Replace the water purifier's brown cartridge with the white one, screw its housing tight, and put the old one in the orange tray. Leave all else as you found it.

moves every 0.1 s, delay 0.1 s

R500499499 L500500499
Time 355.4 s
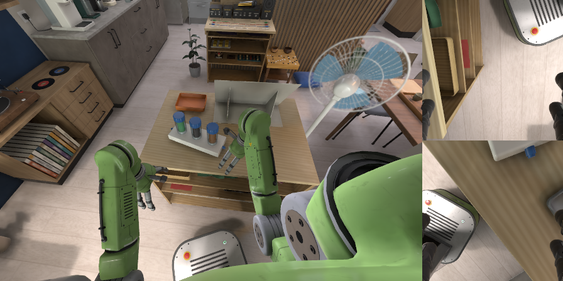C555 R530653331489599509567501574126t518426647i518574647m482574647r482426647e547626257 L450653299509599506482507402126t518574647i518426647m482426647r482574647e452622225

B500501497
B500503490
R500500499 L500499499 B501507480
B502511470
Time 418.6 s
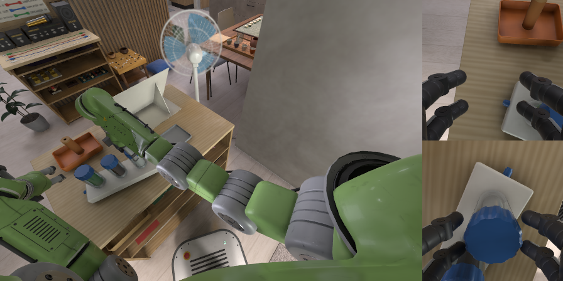C555 R422643333500600500594500465060t519462647i518538647m482539646r482462647e485595292 L363633294452578541564499577055t518535647i518464646m482465647r482536647e446624230

R501499499500448501500
R501499499500448501500
R502499500500455500500
R502499499500465500500
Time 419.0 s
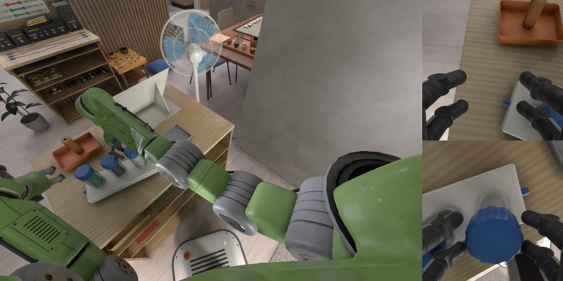C555 R422643333500600500591500541060t519462647i518538647m482539646r482462647e486592292 L363633294452578541564499577055t518535647i518464646m482465647r482536647e446624230

R501499499500479501500
R502500499500492501500
R502499499500498500500
hold
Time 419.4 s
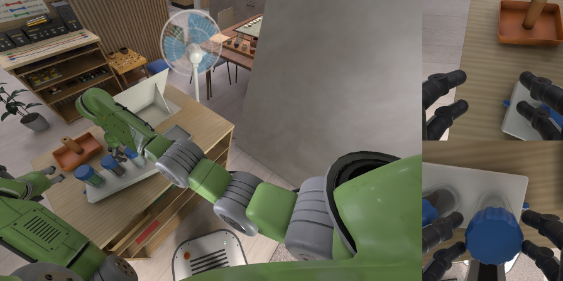C555 R422643333500600499577500563060t519462647i518538647m482539646r482462647e486591292 L363633294452578541564499577055t518535647i518464646m482465647r482536647e446624230

Rt500501500i500499500r500501500
Rt500506500i500494500m500494500r500506500
Rt500512500i500488500m500488500r500512500
Rt500512500i500488500m500488500r500512500
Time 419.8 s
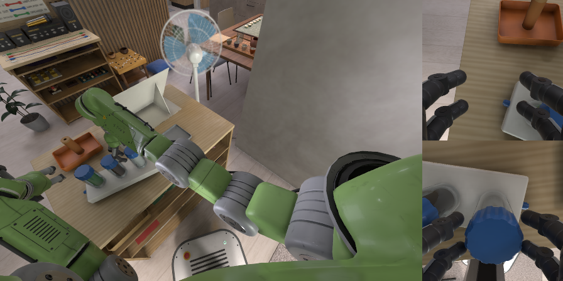C555 R422643333500600499577500563053t519466647i518535647m482536647r482465647e486591292 L363633294452578541564499577055t518535647i518464646m482465647r482536647e446624230

Rt500505499i500492499m500493499r500507499
Rt500516494i500475491m500477492r500522492
Rt500529487i500458480m500460482r500539481
Rt499535483i500451473m500453475r500546474
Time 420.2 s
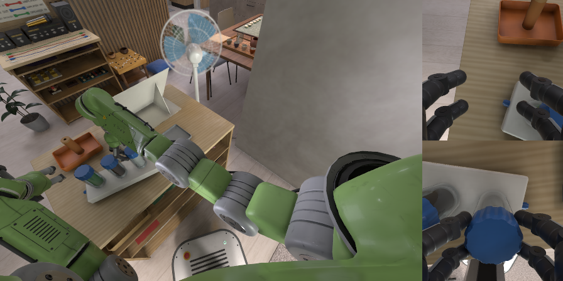C555 R422643333500600499577500563041t519472646i518529646m482528646r482473646e486591292 L363633294452578541564499577055t518535647i518464646m482465647r482536647e446624230

Rt499535483i500450471m500453474r500547473
R501498499500509500500r500546474
R501498499500522500500m500453474
R501498500500535500500
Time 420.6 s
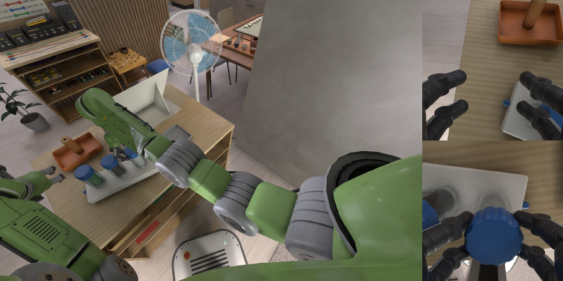C555 R422643333501600499583500555039t519474645i518529646m482528645r482474645e486592292 L363633294452578541564499577055t518535647i518464646m482465647r482536647e446624230

R501498499501545500500
R502498499501550500500
R502498499500552500500
R502498499500552500500
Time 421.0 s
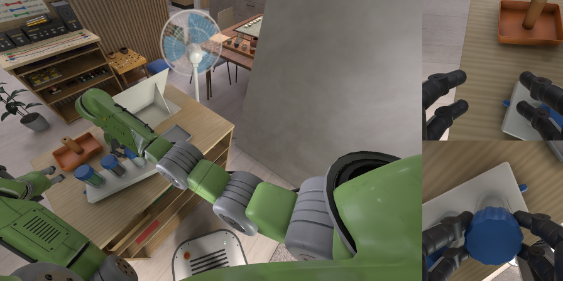C555 R422643333500600500598500480039t519474645i518529646m482528645r482474645e486595292 L363633294452578541564499577055t518535647i518464646m482465647r482536647e446624230

R502498499500551500500
R502498499500551500500
R502498499500552500500
R502498498500552499500
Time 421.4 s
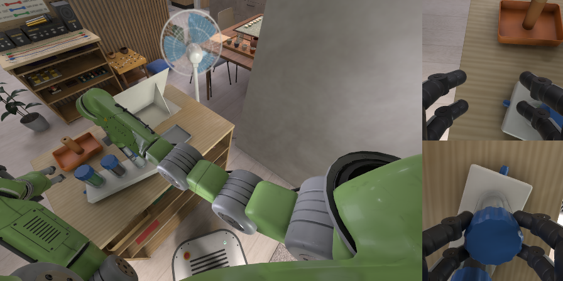C555 R422643333500600499564500423039t519474645i518529646m482527645r482474645e485598292 L363633294452578541564499577055t518535647i518464646m482465647r482536647e446624230

R502498498500551499500
R502498498500551500500
R502498498500551500500
R502498498500551500500
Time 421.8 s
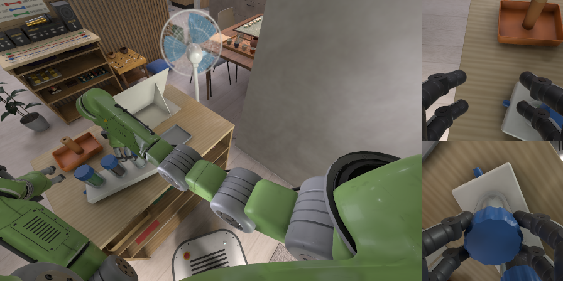C555 R422643333500600500482500402039t519474645i518528646m482527645r482474645e485600292 L363633294452578541564499577055t518535647i518464646m482465647r482536647e446624230

R502498498500552500500
R501498498499552500500
R501498498499551500500
R501498497500551500500
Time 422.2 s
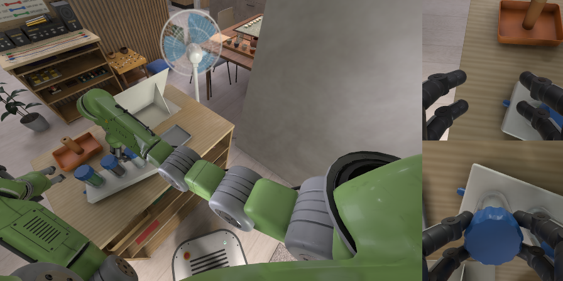C555 R422644333500600499423499436039t519474645i518528646m482527645r482474645e485601293 L363633294452578541564499577055t518535647i518464646m482465647r482536647e446624230

R501498497500551500500
R501498498499551500500
R501498498499551500500
R501498498500551500500
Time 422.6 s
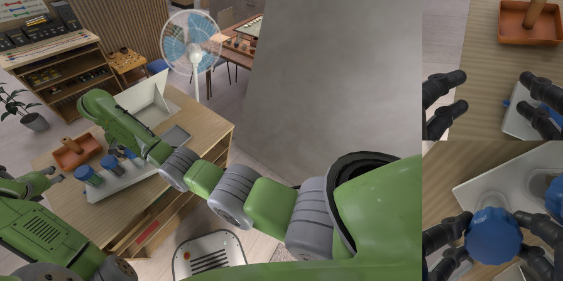C555 R422644333500600499400500507039t519474645i518528646m482527645r482474645e484602293 L363633294452578541564499577055t518535647i518464646m482465647r482536647e446624230

R500498498500552500500
R500498498500552500500
R500498498500551500500
R500498498500544500500
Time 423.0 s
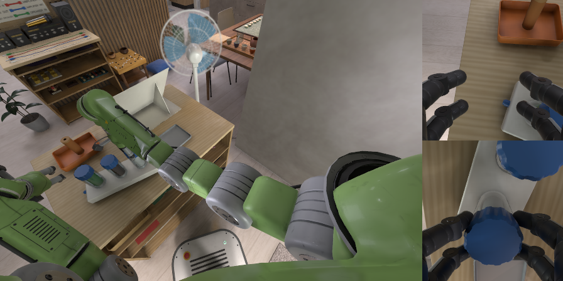C555 R422644333500600500435500576039t519474645i518528646m482527645r482474645e484602293 L362633294452578541564499577055t518535647i518464646m482465647r482536647e446624230

R500498498500534501500
R500498499500521501500
R500498499499509500500
hold
